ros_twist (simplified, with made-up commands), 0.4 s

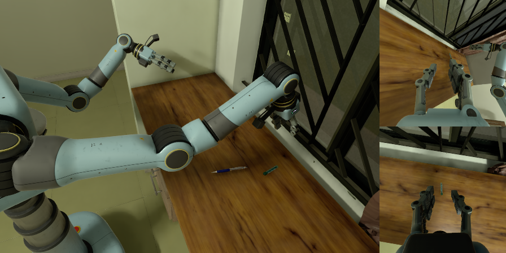R 730 -492 228, 43 -7 -90, -17 -99 0, 40. L 695 48 239, 43 -83 -36, -42 -54 73, 30. Camera 109 -725 741, 50 57 -65, 74 -67 -1

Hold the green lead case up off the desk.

right_twist: {linear: {x: 0.001, y: 0.001, z: -0.089}, angular: {x: 0.00, y: 0.00, z: 0.00}}
right_gripper: {position: 0.040}
left_twist: {linear: {x: 0.000, y: 0.001, z: -0.087}, angular: {x: 0.00, y: 0.00, z: 0.00}}
left_gripper: {position: 0.030}
